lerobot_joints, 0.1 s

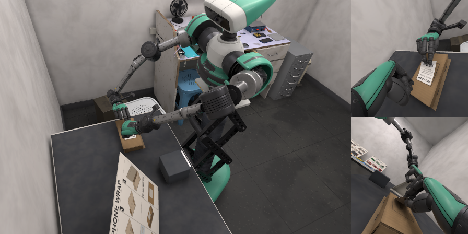R joints 68 24 -123 41 31 81 44, 484 -56 68, -2 82 -58, -2 58 82, 0, tips 15 42 124, 24 53 126, 6 53 124, -10 43 56, -22 42 51. L joints 109 30 -142 99 55 -4 64, 494 51 100, -4 -19 -98, -75 66 -10, 0, tips 21 -44 80, 17 -48 125, 6 -43 74, -10 -40 66, -22 -39 59. Torso joints 347. Base. Camera 677 828 995, -34 -64 -69, -91 40 9
{"right_j1.pos": 67.7, "right_j2.pos": 23.8, "right_j3.pos": -123.1, "right_j4.pos": 41.1, "right_j5.pos": 30.8, "right_j6.pos": 80.7, "right_j7.pos": 43.8, "right_grip.pos": 0, "right_thumb_x.pos": 15.3, "right_thumb_y.pos": 41.5, "right_thumb_z.pos": 124.0, "right_index_x.pos": 24.3, "right_index_y.pos": 52.8, "right_index_z.pos": 125.6, "right_middle_x.pos": 6.2, "right_middle_y.pos": 52.8, "right_middle_z.pos": 124.3, "right_ring_x.pos": -10.0, "right_ring_y.pos": 43.3, "right_ring_z.pos": 55.5, "right_little_x.pos": -21.9, "right_little_y.pos": 41.7, "right_little_z.pos": 50.6, "left_j1.pos": 108.7, "left_j2.pos": 30.4, "left_j3.pos": -141.8, "left_j4.pos": 98.6, "left_j5.pos": 55.0, "left_j6.pos": -3.8, "left_j7.pos": 63.8, "left_grip.pos": 0, "left_thumb_x.pos": 21.2, "left_thumb_y.pos": -44.2, "left_thumb_z.pos": 80.2, "left_index_x.pos": 17.2, "left_index_y.pos": -47.8, "left_index_z.pos": 124.5, "left_middle_x.pos": 6.1, "left_middle_y.pos": -43.5, "left_middle_z.pos": 74.3, "left_ring_x.pos": -9.9, "left_ring_y.pos": -40.1, "left_ring_z.pos": 66.1, "left_little_x.pos": -22.3, "left_little_y.pos": -39.0, "left_little_z.pos": 59.5, "t1.pos": 347.4, "forward.pos": 0.0, "left.pos": 0.0, "turn_left.pos": 0.0}

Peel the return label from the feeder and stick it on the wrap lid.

{"right_j1.pos": 66.3, "right_j2.pos": 22.8, "right_j3.pos": -122.9, "right_j4.pos": 38.3, "right_j5.pos": 30.7, "right_j6.pos": 82.0, "right_j7.pos": 43.9, "right_grip.pos": 0, "right_thumb_x.pos": 19.0, "right_thumb_y.pos": 49.7, "right_thumb_z.pos": 121.6, "right_index_x.pos": 22.5, "right_index_y.pos": 46.9, "right_index_z.pos": 123.5, "right_middle_x.pos": 5.8, "right_middle_y.pos": 48.8, "right_middle_z.pos": 122.3, "right_ring_x.pos": -10.2, "right_ring_y.pos": 43.6, "right_ring_z.pos": 55.3, "right_little_x.pos": -21.5, "right_little_y.pos": 41.7, "right_little_z.pos": 50.6, "left_j1.pos": 108.7, "left_j2.pos": 30.5, "left_j3.pos": -141.8, "left_j4.pos": 98.7, "left_j5.pos": 55.0, "left_j6.pos": -3.8, "left_j7.pos": 63.8, "left_grip.pos": 0, "left_thumb_x.pos": 21.4, "left_thumb_y.pos": -43.8, "left_thumb_z.pos": 80.7, "left_index_x.pos": 17.5, "left_index_y.pos": -47.7, "left_index_z.pos": 124.4, "left_middle_x.pos": 5.7, "left_middle_y.pos": -43.5, "left_middle_z.pos": 74.0, "left_ring_x.pos": -9.9, "left_ring_y.pos": -40.1, "left_ring_z.pos": 66.7, "left_little_x.pos": -21.9, "left_little_y.pos": -39.1, "left_little_z.pos": 60.2, "t1.pos": 347.4, "forward.pos": -0.1, "left.pos": 0.1, "turn_left.pos": 0.0}
